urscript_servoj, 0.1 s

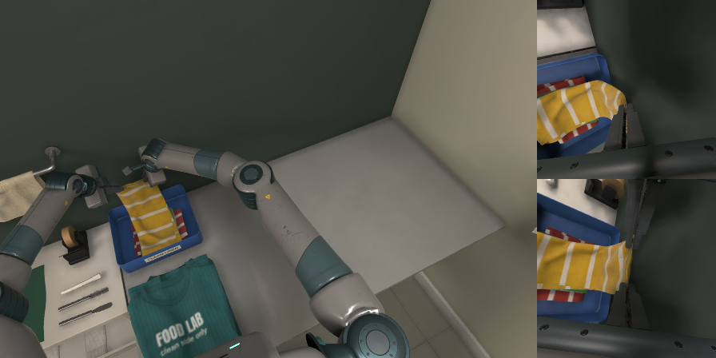R joints 89 -1 -101 43 -90 48 -48, 892 84 211, 47 31 -83, 87 0 50, 4. L joints 85 28 -88 61 -94 53 -63, 892 184 210, 47 -31 -83, 87 0 50, 4. Torso joints 787. Base. Camera 46 -52 1119, 56 -23 -79, -42 -91 -4
servoj([1.5599, -0.0098, -1.7602, 0.7537, -1.5742, 0.8400, -0.8415]) # right
rq_move(246) # right
servoj([1.4760, 0.4941, -1.5309, 1.0585, -1.6369, 0.9222, -1.0936]) # left
rq_move(247) # left
set_torso([0.787])
set_base([0.000, 0.000, 0.0000])

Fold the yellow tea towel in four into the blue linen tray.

servoj([1.5553, -0.0162, -1.7597, 0.7403, -1.5748, 0.8357, -0.8478]) # right
rq_move(255) # right
servoj([1.4722, 0.4930, -1.5311, 1.0553, -1.6402, 0.9153, -1.0961]) # left
rq_move(255) # left
set_base([0.000, 0.000, 0.0005])
